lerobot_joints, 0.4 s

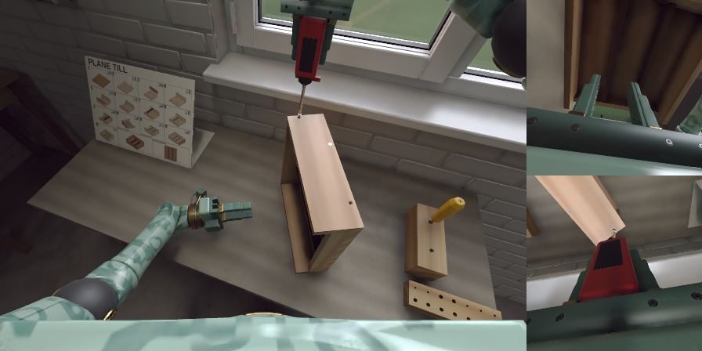R joints 100 11 -80 57 136 -129 110, 563 -88 457, 1 0 -100, 30 95 0, 42. L joints 20 10 -23 47 144 -90 -5, 411 44 103, 12 -99 1, -1 1 100, 38. Torso joints 437. Base. Head 0 55. Camera 107 0 703, 57 0 -82, 0 -100 0
{"right_j1.pos": 100.2, "right_j2.pos": 10.9, "right_j3.pos": -80.4, "right_j4.pos": 57.2, "right_j5.pos": 135.8, "right_j6.pos": -128.7, "right_j7.pos": 110.3, "right_grip.pos": 38, "left_j1.pos": 19.9, "left_j2.pos": 10.1, "left_j3.pos": -23.0, "left_j4.pos": 46.8, "left_j5.pos": 143.7, "left_j6.pos": -89.7, "left_j7.pos": -5.2, "left_grip.pos": 35, "t1.pos": 436.5, "forward.pos": 0.0, "left.pos": 0.0, "turn_left.pos": 0.0, "pan.pos": 0.0, "tilt.pos": 55.0}

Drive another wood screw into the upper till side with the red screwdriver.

{"right_j1.pos": 99.1, "right_j2.pos": 10.9, "right_j3.pos": -80.5, "right_j4.pos": 56.9, "right_j5.pos": 135.2, "right_j6.pos": -128.0, "right_j7.pos": 110.0, "right_grip.pos": 29, "left_j1.pos": 20.0, "left_j2.pos": 10.0, "left_j3.pos": -23.1, "left_j4.pos": 46.6, "left_j5.pos": 143.8, "left_j6.pos": -89.7, "left_j7.pos": -5.1, "left_grip.pos": 35, "t1.pos": 436.0, "forward.pos": 0.0, "left.pos": 0.1, "turn_left.pos": 0.0, "pan.pos": -0.1, "tilt.pos": 55.0}
